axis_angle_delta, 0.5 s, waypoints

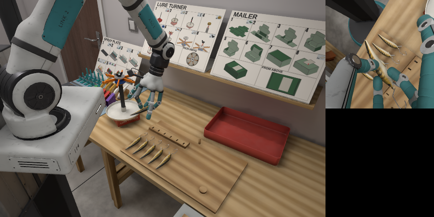R 284 335 1039, -31 -22 -92, 77 51 -38, 23, tips 0 -16 144, 93 -31 143, 15 15 146, -16 15 146, -94 -31 143. Base. Camera 420 -452 1561, -6 83 -56, 100 7 -1

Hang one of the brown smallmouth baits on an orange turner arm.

position: -11.2 14.1 9.0; rotation: 0.13 -0.25 -0.96 19.4; gripper: 0.8; thumb: 0.0 0.0 0.0; index: 0.0 0.0 0.0; middle: -0.5 -0.1 -0.2; ring: 0.5 -0.1 -0.2; little: 0.0 0.0 0.0
base: 0.0 0.0 0.0
